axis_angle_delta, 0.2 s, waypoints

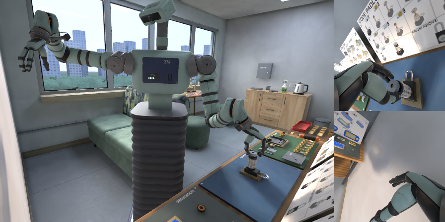R 358 -431 399, 0 0 -100, 100 0 0, 81, tips 13 -10 103, 18 89 104, 3 90 105. L 355 401 99, 0 0 -100, -8 -100 0, 32, tips 13 -17 104, 20 -61 106, 6 -62 105. Base. Camera 989 58 421, -97 -2 -25, -3 100 4

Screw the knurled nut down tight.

right position: 0.0 -0.1 0.0; rotation: -0.34 0.93 -0.11 0.2
left position: 0.1 0.0 0.0; rotation: 0.64 0.54 -0.54 0.3; gripper: 2.2; thumb: 0.0 -0.5 0.0; index: 0.0 0.6 0.0; middle: 0.0 0.5 0.0
base: 0.0 0.0 -0.1
